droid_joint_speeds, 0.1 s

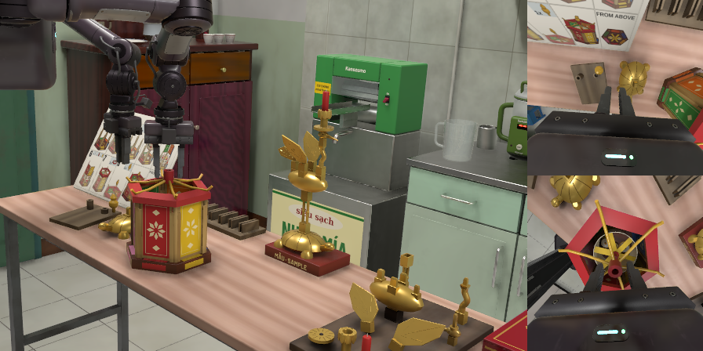R joints 89 -6 -111 85 -69 1 101, 385 94 974, 0 0 -100, 99 -17 0, 42. L joints 88 87 -121 119 -60 -16 -32, 308 374 939, 0 0 -100, 50 -86 0, 14. Torso joints 876. Base. Camera 129 -1418 1392, 30 92 -26, 95 -30 4

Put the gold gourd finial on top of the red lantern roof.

[0.06, 0.02, 0.06, 0.06, -0.06, 0.03, 0.03, 0.62, -0.07, 0.00, -0.04, -0.08, 0.12, 0.00, -0.23, 0.88, 0.001, 0.000, 0.000, 0.00]
